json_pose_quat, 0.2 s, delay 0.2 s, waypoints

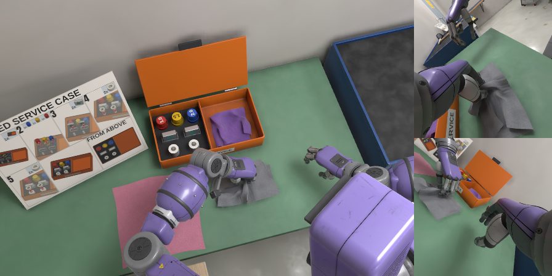R 376 -188 87, 25 7 -97, 92 29 25, 40, tips 15 19 124, 24 74 125, 6 74 126, -10 40 66. L 435 23 32, 0 0 -100, 14 99 0, 0, tips 16 -43 123, 21 -57 125, 4 -56 125, -13 -52 122. Base. Camera 69 255 1300, 39 -13 -91, -38 -93 -3
{"right": {"position": [0.376, -0.188, 0.087], "rotation": [0.079, 0.588, 0.798, 0.102], "gripper": 0.040, "thumb": [0.015, 0.019, 0.124], "index": [0.024, 0.074, 0.125], "middle": [0.006, 0.074, 0.126], "ring": [-0.010, 0.040, 0.066]}, "left": {"position": [0.435, 0.023, 0.032], "rotation": [0.001, 0.069, 0.998, -0.002], "gripper": 0.000, "thumb": [0.016, -0.043, 0.123], "index": [0.021, -0.057, 0.125], "middle": [0.004, -0.056, 0.125], "ring": [-0.013, -0.052, 0.122]}, "base": [0.000, 0.000, 0.000]}

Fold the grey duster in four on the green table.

{"right": {"position": [0.377, -0.188, 0.087], "rotation": [0.075, 0.594, 0.795, 0.099], "middle": [0.006, 0.075, 0.125], "ring": [-0.010, 0.040, 0.065]}, "left": {"position": [0.434, 0.023, 0.042], "rotation": [0.000, 0.069, 0.998, -0.002], "gripper": 0.001, "thumb": [0.016, -0.051, 0.119], "index": [0.020, -0.048, 0.122], "middle": [0.004, -0.053, 0.123]}}
